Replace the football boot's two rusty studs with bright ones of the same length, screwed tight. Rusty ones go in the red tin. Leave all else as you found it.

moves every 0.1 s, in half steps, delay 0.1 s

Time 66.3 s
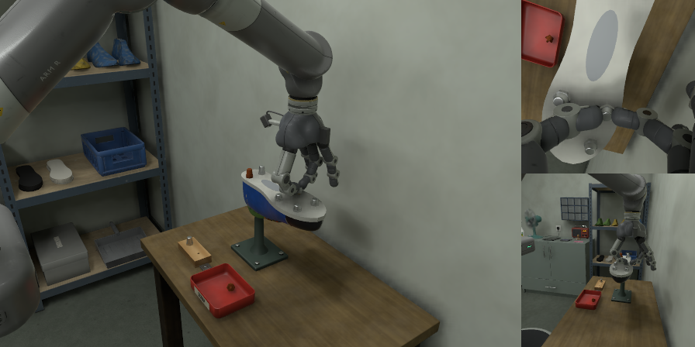C524 R521603462500600500579500561008t500482658i530598676m500514661r470594676e454493401

R499502496500604500500
R497502495500606500500i500499500
R497502497500608500500i500497501
R497502497499606502500
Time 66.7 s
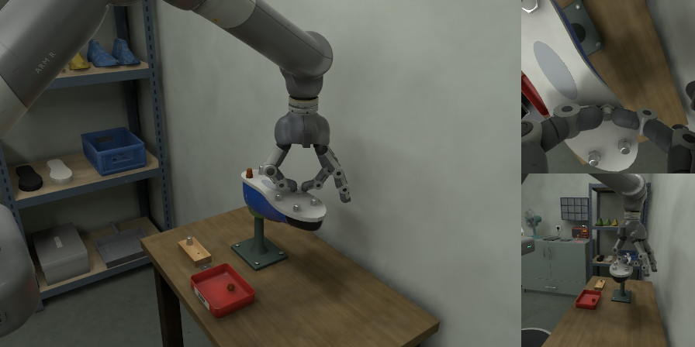C524 R522603462500600501599500485008t500482658i530597675m500514661r470594676e450492406

R495502496499574502500
R495502496498530499500
hold
hold
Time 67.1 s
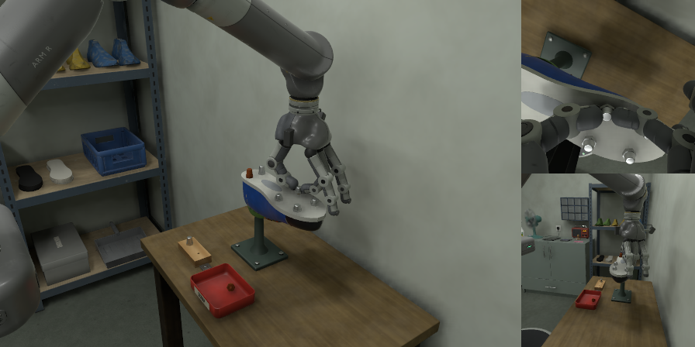C524 R522603462500600500583500444008t500482658i530595676m500514661r470594676e449492409

R495502496499500502500t500512493m500479487
Rt500503498m500494497
Rt500499500m500501500
R494502498500500500500t500497500m500502500
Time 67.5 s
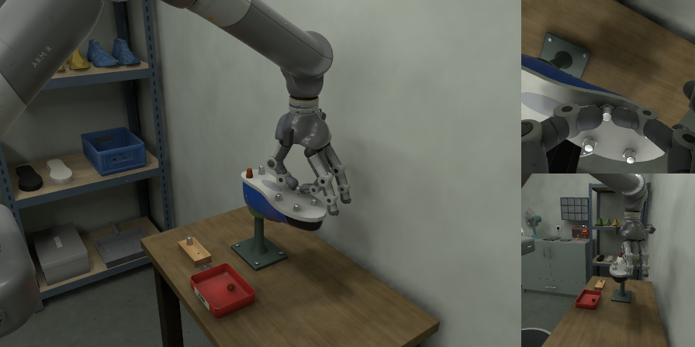C524 R522603462500600500582500443008t500482658i530595676m500514661r470594676e449492409

R496500499497498495500t500496500m500504500
R498500499494498490500t500494500i500504498m500506500r500504498
R498498501491498487500t500497500i500515492m500505499r500516491
R498498501491500487500t500499500i500517491m500503499r500517491
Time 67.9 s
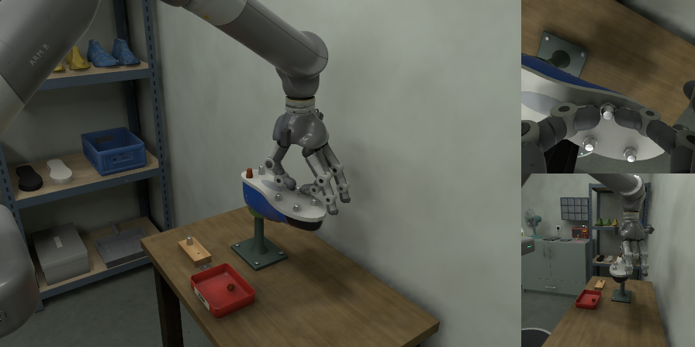C524 R521603461505600497582494444018t500478658i530597675m500519661r470597675e446490410

R499496502491500487500i500516490m500500499r500516490
R500498500493500490500i500514490r500514490
R500500500495500495500i500512491r500512491
Ri500509493r500509493
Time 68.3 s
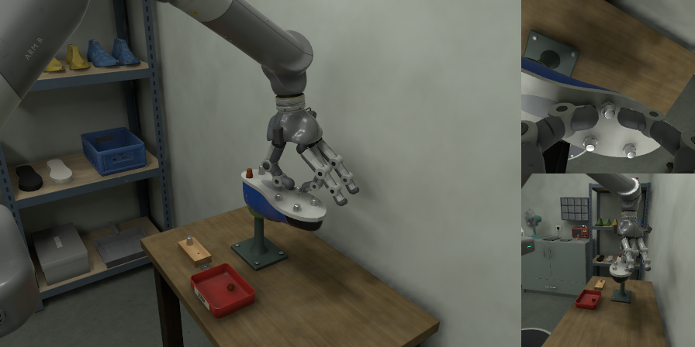C524 R521602461513599491582484444020t500477658i530618663m500520660r470618662e442489413

R500500500
hold
Rt500504500i500501499m500496500
Rt500505500m500495500
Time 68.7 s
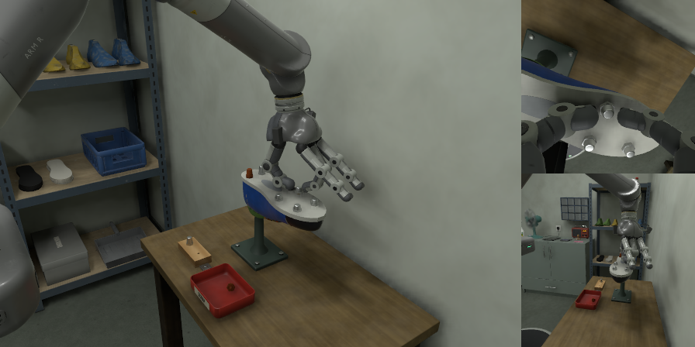C524 R521602461513599491582484445018t500478658i530624657m500519660r470625657e442489413

Rt500505500m500495500
Rt500504500m500495500
Rt500504500m500495500
Rt500502498m500495497
Rt500508494i500494505m500484490r500497503
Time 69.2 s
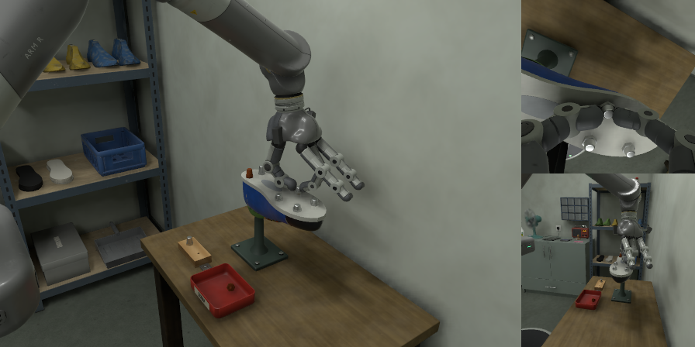C524 R521602461513599491582484445009t500483659i530624657m500514661r470625657e442489413

Rt500514489i500493506m500475482r500493506
R499500502501508498500t500517488i500492506m500473480r500491508
R499500502501544498500t500519488i500492506m500471480r500492506e502510513
R500502500500580500500i500492506r500491506
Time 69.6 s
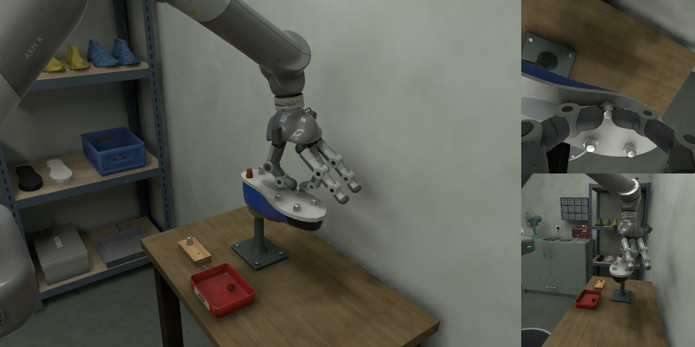C524 R521602461512599489573484433008t500483658i530615664m500514660r470615665e443490414

R500502500498598499500i500492505r500494504
R500502500498602499500i500492505r500499501
R501502498500602500500i500492505r500502499
R501502498500602500500i500492505
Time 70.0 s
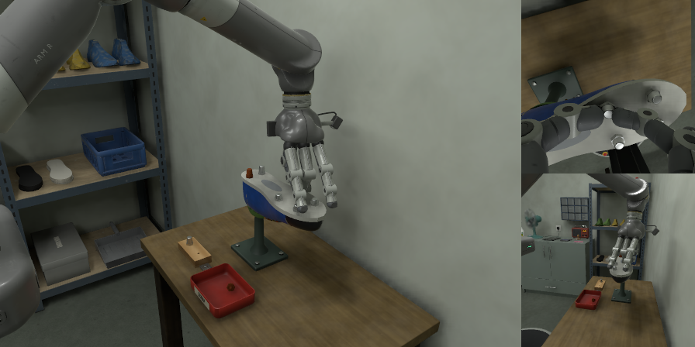C524 R521602462501599484507484402008t500483658i530606671m500514661r470607671e444496422

R501502498498602499500i500492504
R501502498498600499500i500493503e513520512
R499502498500600500500
R499502496500602500500i500496502
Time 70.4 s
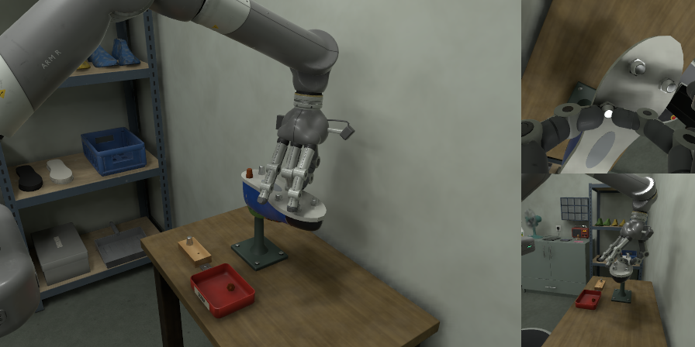C524 R521602462491599487444484419008t500483658i530597675m500514661r470608670e446500424

R499502498499602502500
R497502497499598502500
R497502497500574500500
R497502497498548499500
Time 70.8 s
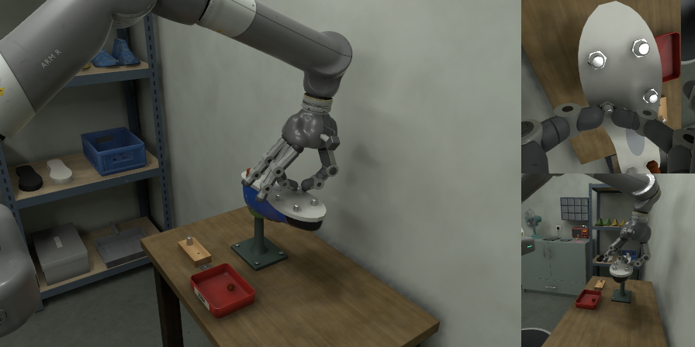C524 R521602462484599497404484478008t500483658i530594676m500514661r470608670e447502426

R497504497498538501500
R495504496499538502500e480514534
R495504496499536502500e465526559
R495504496500528500500e471526552
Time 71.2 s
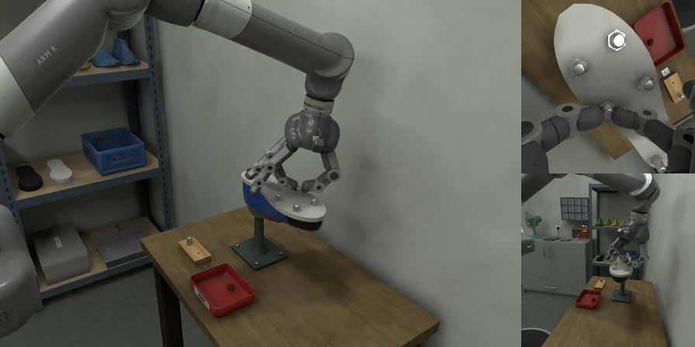C524 R521602462484599502402484512008t500483659i530594677m500513661r470608670e442504433

R497504497
hold
hold
Rt500510494m500484491e498506508
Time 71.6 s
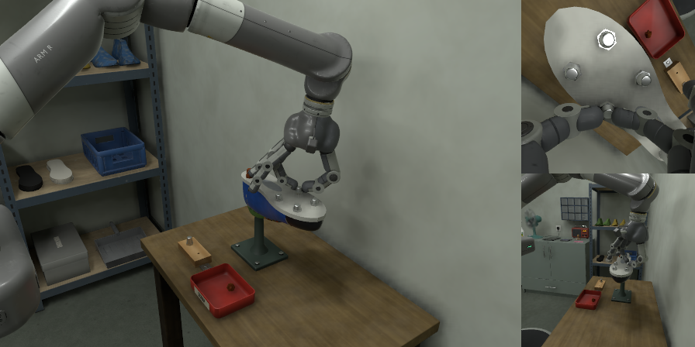C524 R521602462485599503403484517008t500483659i530594677m500514661r470608670e440506435

R497502497499500502500t500500501m500499500
Rt500498500m500501500
R497504497500494500500t500497500m500503500e498506508
R498502499500464500500t500496500m500504500e500508508
